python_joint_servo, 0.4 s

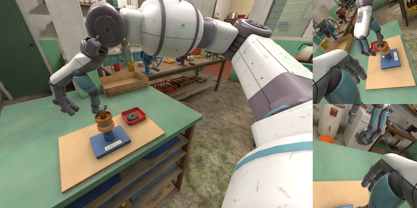R joints -21 118 76 126 99 -59 22, 618 -148 184, 0 0 -100, 72 69 0, 50, tips 24 21 154, 30 91 154, 6 91 155. L joints 128 43 -63 107 107 -81 -9, 662 58 241, 0 1 -100, -23 97 1, 70, tips 21 -13 153, 30 -103 154, 5 -103 154. Torso joints 281. Base. Camera 236 -67 393, 56 -64 -52, -75 -66 0
right.servo_j([-0.360, 2.059, 1.331, 2.191, 1.722, -1.037, 0.383])
right.gripper.move(0.050)
right.move_thumb(0.024, 0.021, 0.154)
right.move_index(0.030, 0.091, 0.154)
right.move_middle(0.006, 0.091, 0.155)
left.servo_j([2.242, 0.759, -1.101, 1.863, 1.867, -1.406, -0.165])
left.gripper.move(0.070)
left.move_thumb(0.021, -0.013, 0.153)
left.move_index(0.030, -0.103, 0.154)
left.move_middle(0.005, -0.103, 0.154)
torso.move(0.281)
base.move(0.000, 0.000, 0.000)

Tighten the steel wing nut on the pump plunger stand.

right.servo_j([-0.363, 2.011, 1.318, 2.141, 1.769, -1.037, 0.244])
right.gripper.move(0.042)
right.move_thumb(0.021, 0.029, 0.153)
left.servo_j([2.243, 0.759, -1.101, 1.864, 1.867, -1.406, -0.164])
left.gripper.move(0.071)
left.move_thumb(0.022, -0.012, 0.153)
left.move_middle(0.005, -0.104, 0.154)
